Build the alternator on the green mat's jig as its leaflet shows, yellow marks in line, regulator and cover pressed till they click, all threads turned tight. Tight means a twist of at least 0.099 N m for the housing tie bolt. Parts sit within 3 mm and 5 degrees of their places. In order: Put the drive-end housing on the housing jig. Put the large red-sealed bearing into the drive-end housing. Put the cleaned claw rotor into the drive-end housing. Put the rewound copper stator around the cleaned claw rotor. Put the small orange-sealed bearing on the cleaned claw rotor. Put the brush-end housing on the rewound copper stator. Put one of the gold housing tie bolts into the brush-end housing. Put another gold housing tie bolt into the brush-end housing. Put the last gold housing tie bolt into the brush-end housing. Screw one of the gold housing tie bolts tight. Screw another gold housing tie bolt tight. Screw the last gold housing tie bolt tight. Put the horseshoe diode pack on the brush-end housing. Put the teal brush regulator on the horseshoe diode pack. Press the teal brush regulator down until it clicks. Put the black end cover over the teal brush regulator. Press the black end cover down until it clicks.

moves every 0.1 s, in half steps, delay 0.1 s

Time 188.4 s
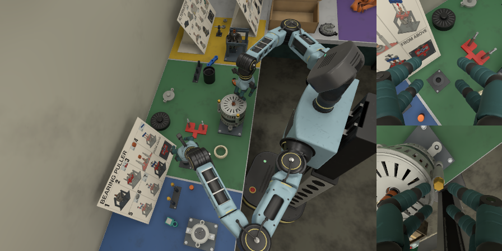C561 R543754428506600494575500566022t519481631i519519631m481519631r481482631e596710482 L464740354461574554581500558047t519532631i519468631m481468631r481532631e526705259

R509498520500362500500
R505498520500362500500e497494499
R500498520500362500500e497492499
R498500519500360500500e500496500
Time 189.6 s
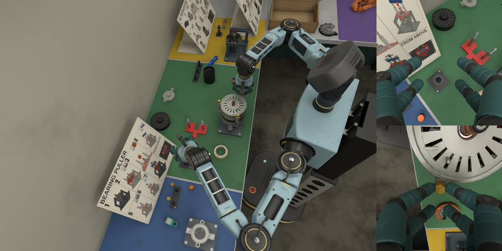C561 R541756436503600508403501526011t519488632i519515631m481513631r481487631e596709482 L464740354461574554581500558047t519532631i519468631m481468631r481532631e526705259

Rm500496500r500504500
Rm500496500r500504500
Rm500496500r500504500
Rm500496500r500504500
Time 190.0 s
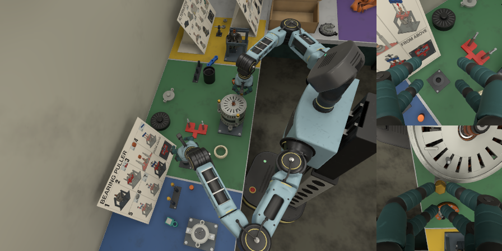C561 R541756436503600508403500526013t519488632i519517631m481509631r481492631e596709482 L464740354461574554581500558047t519532631i519468631m481468631r481532631e526705259

Rt500510496i500487496m500489495r500511495
Rt500518491i500475488m500477486r500522486
Rt500523487i500467481m500470478r500530478
hold
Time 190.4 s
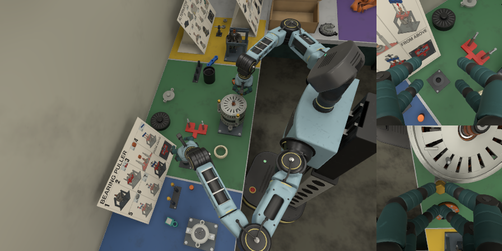C561 R541756436503600508403500526008t519490631i519514630m481505630r481495630e596710482 L464740354461574554581500558047t519532631i519468631m481468631r481532631e526705259

Rm500471479
R503498501
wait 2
R510500498500544500500
R514500493500588500500
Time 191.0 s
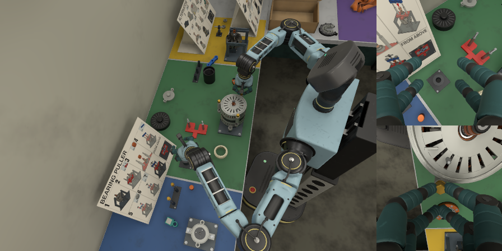C561 R541756436503600508403500526007t519490630i519514630m481505630r481495630e596710482 L464740354461574554581500558047t519532631i519468631m481468631r481532631e526705259

R517500490500620500500
R516498488500622500500
R514498491500588500500
hold
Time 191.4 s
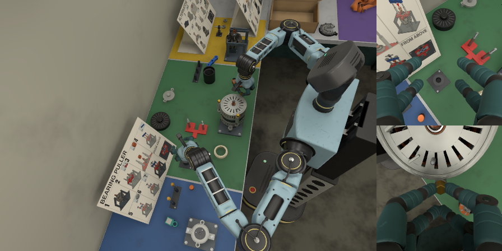C561 R543756434506600505434500575007t518490630i519514630m481505630r481495630e596710482 L464740354461574554581500558047t519532631i519468631m481468631r481532631e526705259

hold
R505498502500504500500
hold
hold
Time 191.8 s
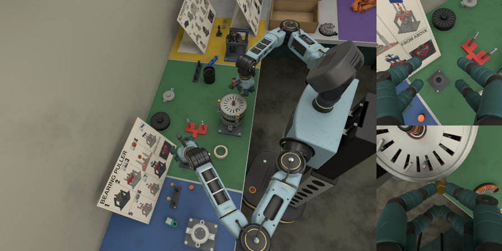C561 R543756433507600504450500587007t518490630i519514630m481505630r481495630e596711482 L464740354461574554581500558047t519532631i519468631m481468631r481532631e526705258

R506498499500518500500
R507498497500534500500e501492502
R507498497500532500500e501492502
Re500496500
